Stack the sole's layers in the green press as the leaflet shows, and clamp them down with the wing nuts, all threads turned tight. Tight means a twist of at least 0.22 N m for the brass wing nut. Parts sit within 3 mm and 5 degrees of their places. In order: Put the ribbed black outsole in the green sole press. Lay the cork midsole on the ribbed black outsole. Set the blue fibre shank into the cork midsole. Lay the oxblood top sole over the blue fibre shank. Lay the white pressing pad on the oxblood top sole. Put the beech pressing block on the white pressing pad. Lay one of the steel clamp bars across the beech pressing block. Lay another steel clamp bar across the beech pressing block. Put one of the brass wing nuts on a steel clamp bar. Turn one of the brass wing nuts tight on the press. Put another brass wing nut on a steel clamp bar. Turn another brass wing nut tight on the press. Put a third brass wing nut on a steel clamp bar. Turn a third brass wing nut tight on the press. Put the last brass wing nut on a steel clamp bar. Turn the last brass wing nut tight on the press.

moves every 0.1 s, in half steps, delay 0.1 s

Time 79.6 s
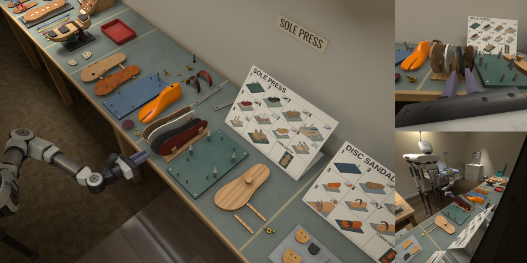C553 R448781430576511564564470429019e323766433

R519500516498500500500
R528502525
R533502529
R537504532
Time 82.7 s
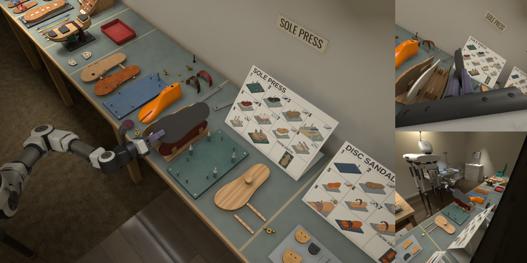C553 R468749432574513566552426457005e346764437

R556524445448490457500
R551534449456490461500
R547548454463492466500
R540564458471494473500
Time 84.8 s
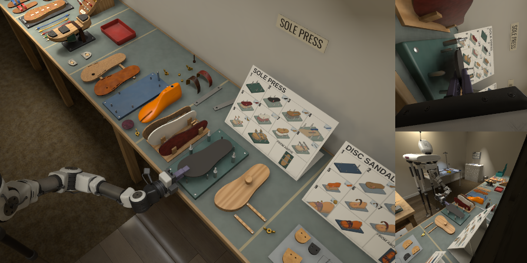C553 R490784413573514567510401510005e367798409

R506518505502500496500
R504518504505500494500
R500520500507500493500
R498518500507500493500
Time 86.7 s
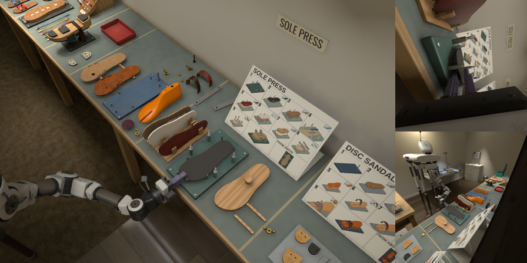C553 R486791409574508567505400506014e362802406

R458492474506500505503
R450476493515500514500
R442456514524502522506
R434436540537504534500e456442576
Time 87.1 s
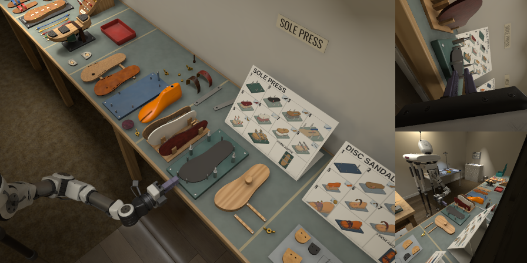C553 R478788404574508567509400501016e356803406

R427428551546506543500
R417434548550506547500
R410448537550506547500
R410468531550506547500
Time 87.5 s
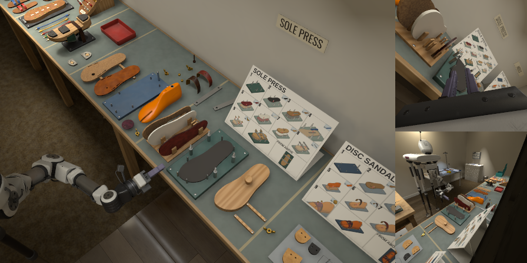C553 R463775412574509567535410473019e346789422

R418484540551506549503
R438494560551506549500
R456502582550506547500
R468512597548506545500
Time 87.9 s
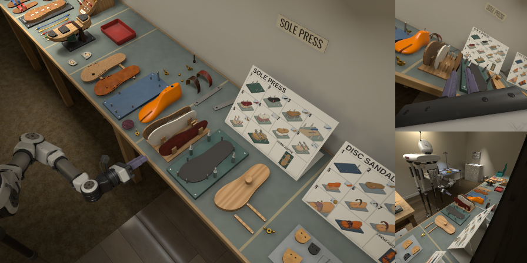C553 R447771420574510566558441444019e329768434

R474524604546506545503
R473532594542506540500
R470538575537506534500
R475534548526504525500
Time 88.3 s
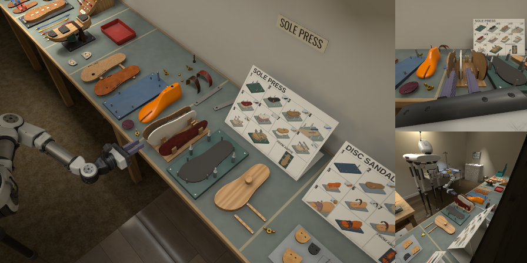C553 R441775440574512567568482429022e318745438

R483524528515502516500
R493512509
R496506504502500502500
hold
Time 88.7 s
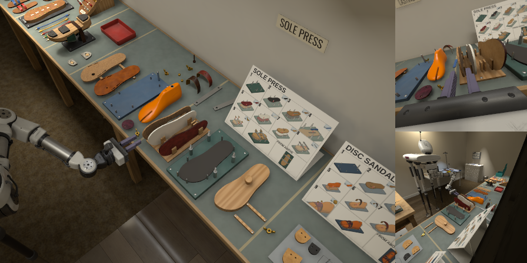C553 R437780447574512567567500426022e315739438

R500500500
hold
hold
R509500507
R521500516
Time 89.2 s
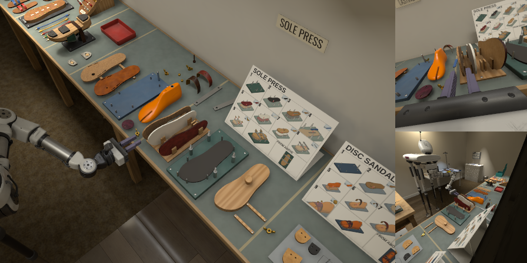C553 R437780447573512567567500426022e315739438

R533502529
R539504536
R535504532
R528502523
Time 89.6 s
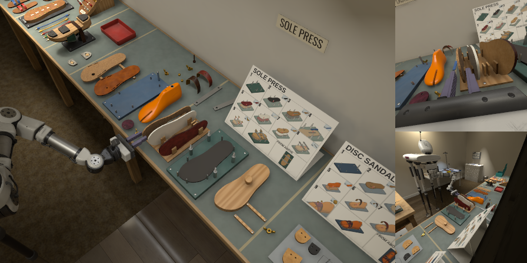C553 R443781453573512567567500426022e319740439

R515502512500498500500
R506500505
hold
R498498500500500500477
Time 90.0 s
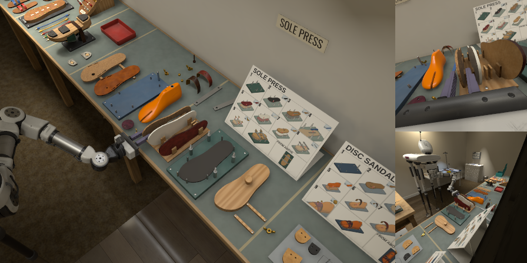C553 R446781455573512567568500427022e323740440

R500500500
R500500500
hold
hold
hold
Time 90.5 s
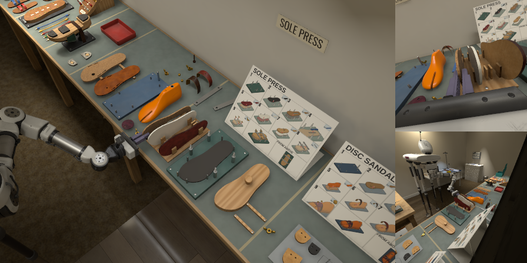C553 R446781455573512567568500426004e323740440

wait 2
R500498500
R500492500
R500466500
R500438500
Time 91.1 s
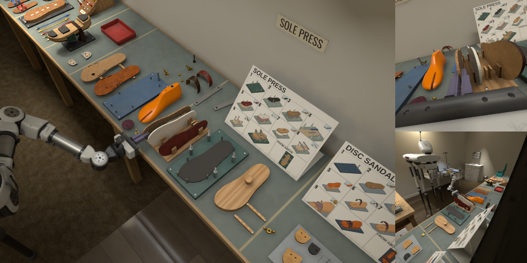C553 R446780455573512567568500426004e322740440

R500414498494500495500
R502406498489498489500
R505398494476496478500
R509398491465494468500
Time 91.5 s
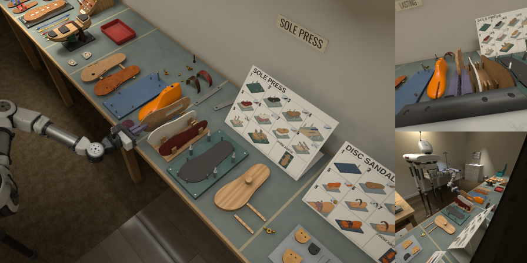C553 R446763455573513567568493427004e320731440

R520414478456492459500e508514503
R534440461450490453500e535552510
R552474443445490450500e571586511
R563500430443490450500
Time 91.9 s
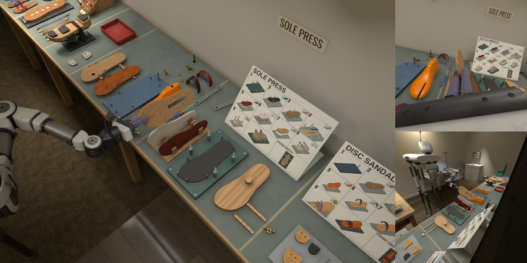C553 R451748449573513567564451440004e322733440

R570516421444490452500
R571524417446490452500
R570528419448490455500
R566534422452492457500
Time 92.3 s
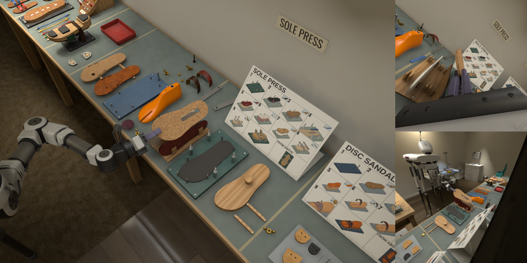C553 R465751433573515567544415471004e343755440

R561544432459492466500e585580456
R554554439469494473500
R550564445478496478500
R545570448482498482500
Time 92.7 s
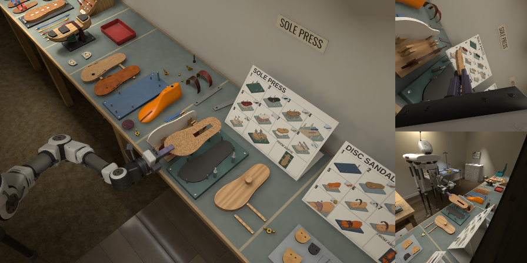C553 R477760420573516567524403498004e361773431

R541568454485498486500
R536562457487498489500
R525546468491498491500
R516530481493498493500
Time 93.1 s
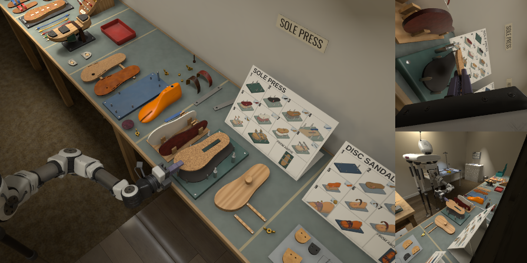C553 R485774411573515567514401508004e369783422

R507512493
hold
hold
R500500500
hold
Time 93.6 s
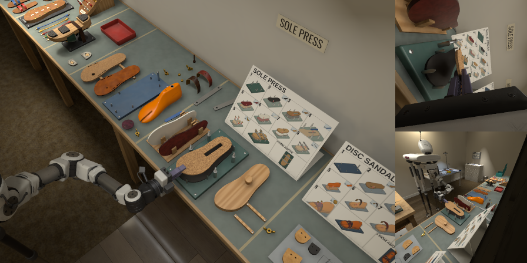C553 R487776409573516567512401510004e371786420

hold
R500508500e500498504
R502516502500500498500
R506528505502500496500
R508534505502500496500
R508534505502502496500
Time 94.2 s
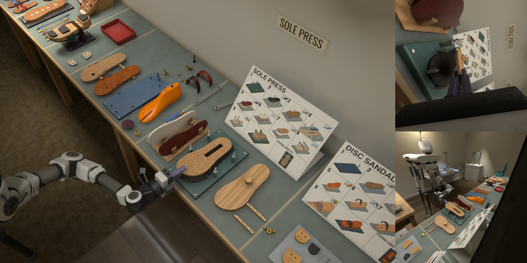C553 R487779410573514567510401510004e370787420

R507526507
R507522507502500498500
R506518505502500496500
R504520502505500494500
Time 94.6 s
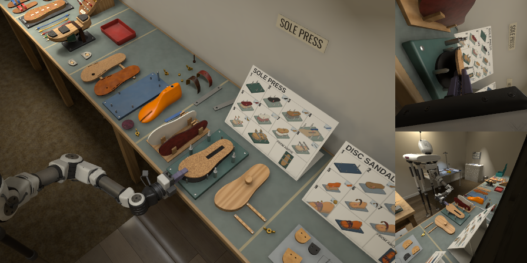C553 R489785411574512567509401508004e369789419

R502520500505500494500
R500518498504500496500
R500516498504500498510
hold
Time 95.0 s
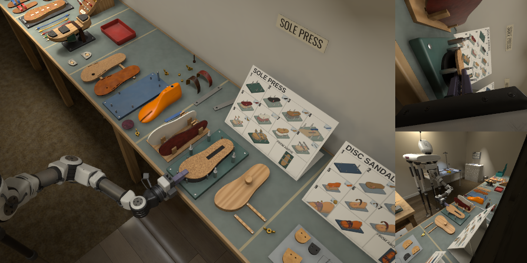C553 R489789411574507567505400506004e368790417

hold
hold
hold
hold
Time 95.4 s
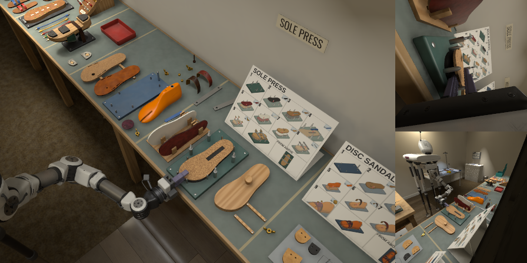C553 R489790411574506567504400504014e368791417

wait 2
R494500495
R487500489
R480500482
R474500477e488504499
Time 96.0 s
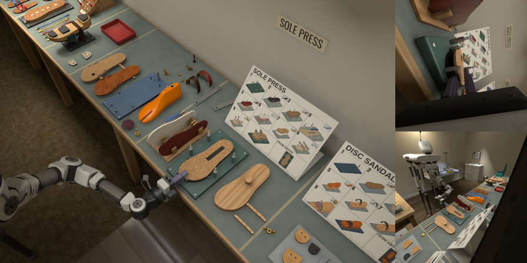C553 R488790410574506567504400504014e367791417

R469500473e486504501
R465494470500502502503
R466478479505504509500
R471452493510508517508
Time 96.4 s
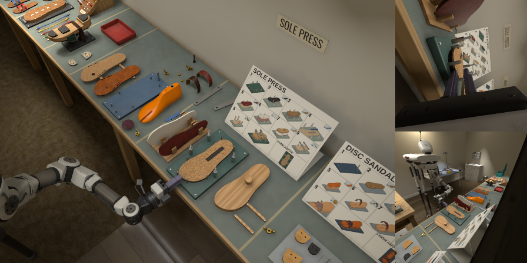C553 R482789405574507567505400504014e364792417

R480420514515512530500
R490396535518518540511e497410568
R499390550522520544500e496386578
R500398560523522547500
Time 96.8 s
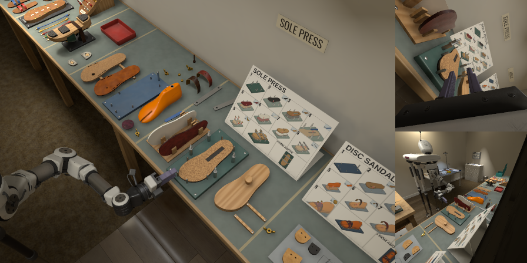C553 R478775407577515562523403494027e362782426

R498420576523522547500
R497442592523522547500
R495470612523522547500
R494490624523522547503
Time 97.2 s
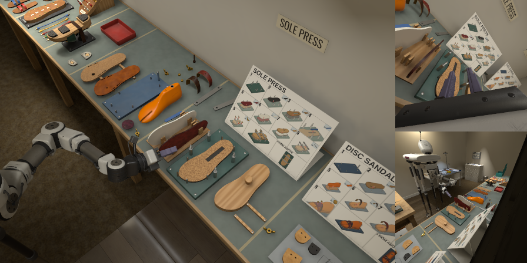C553 R477758421579531553550418473027e357757439

R491502634523522547500
R490504636523522547500
R490506638523522549500
R490506638523522549500
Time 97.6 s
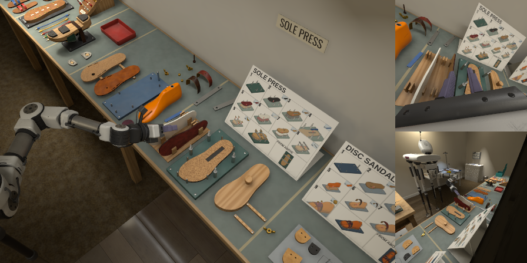C553 R476757447574548548567444452030e345735443

R490506638523522547500
R490508636522522546500
R492516624520522544500
R491526608516520540500
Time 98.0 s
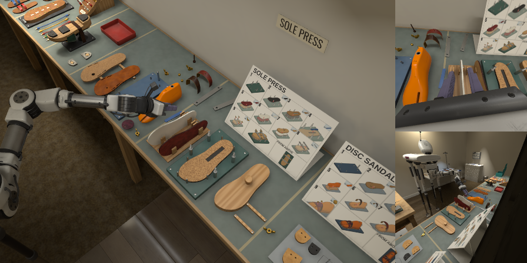C553 R474758475563563546572476435030e346718443

R492548580511518533500
R494568556505516527500
R497590528500514520500e526534501
R497602510494512516500
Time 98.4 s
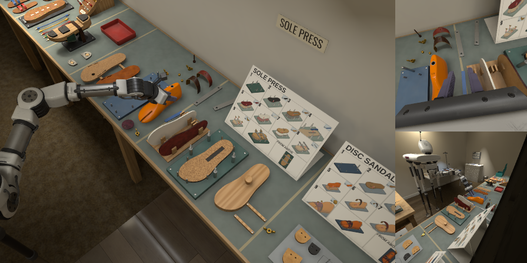C553 R472767493552573544566498425030e354718442

R498600500493510511500
R498592498493508509500
R498570498495506508500
R500544496495504506500
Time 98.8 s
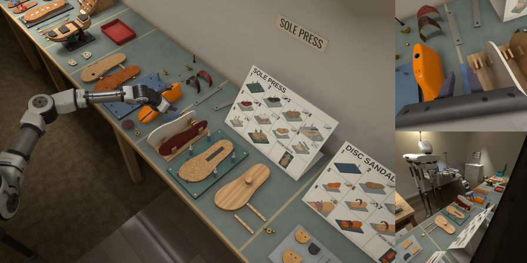C553 R472786494549579537560500420030e358727442

R500518498
hold
R498500502
hold
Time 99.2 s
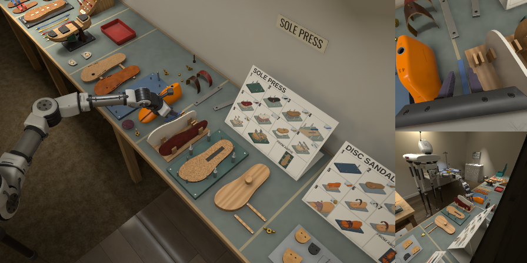C553 R472792494547581534559500419030e360731442

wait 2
R500500500500500500496
hold
R496506498e498494504
R487518491
R479528486500498500500
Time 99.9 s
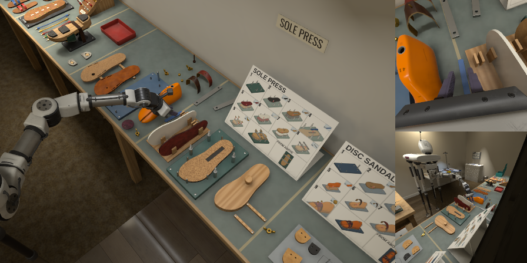C553 R471793494547581535559500419026e360730442

R479540486
R487536489500498500500
R492524495
R498510498
